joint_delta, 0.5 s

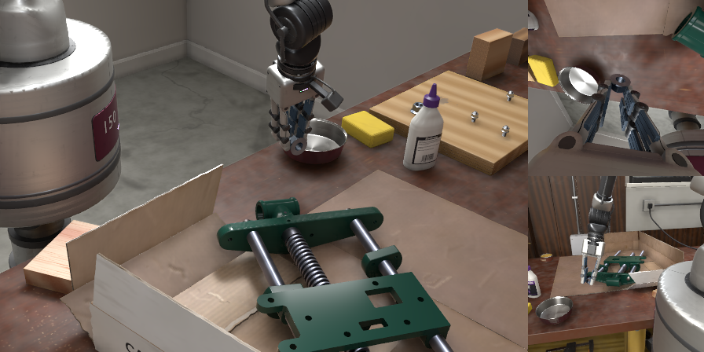R joints 9 47 105 33 38 16, 488 14 129, -2 34 -94, -81 -56 -19, 23. Torso joints 241. Camera 490 -1063 718, -3 84 -54, 100 7 4

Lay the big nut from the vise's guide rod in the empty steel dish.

R410527542860410122492
